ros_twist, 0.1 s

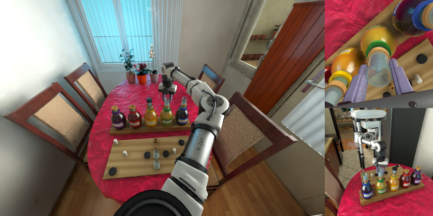R 851 -172 1020, 0 0 -100, -53 -85 0, 35. Base. Head -11 40. Camera 253 -17 1469, 75 -15 -64, -20 -98 0

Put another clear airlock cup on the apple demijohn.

twist: {linear: {x: -0.003, y: 0.000, z: -0.007}, angular: {x: 0.00, y: 0.00, z: 0.00}}
gripper: {position: 0.047}
cmd_vel: {linear: {x: 0.000, y: 0.000}, angular: {z: 0.00}}
head: {pan: 0.00, tilt: 0.00}
